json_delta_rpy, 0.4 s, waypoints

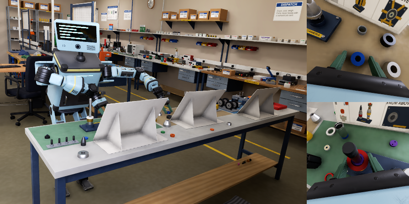R 569 14 898, 60 34 -72, 49 -87 0, 57. L 520 620 836, 67 12 -73, 18 -98 0, 66. Base. Camera 2021 -787 1438, -75 61 -25, 61 78 9

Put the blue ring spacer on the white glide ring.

{"right": {"position": {"x": 0.0, "y": 0.0, "z": -1.0}, "rotation": {"roll": -0.2, "pitch": 0.5, "yaw": 0.0}, "grip": 0.66}, "left": {"rotation": {"roll": -0.1, "pitch": 0.0, "yaw": 0.0}, "grip": 0.26}, "base": {"forward": -0.1, "left": 0.0, "turn_left": 0.0}}
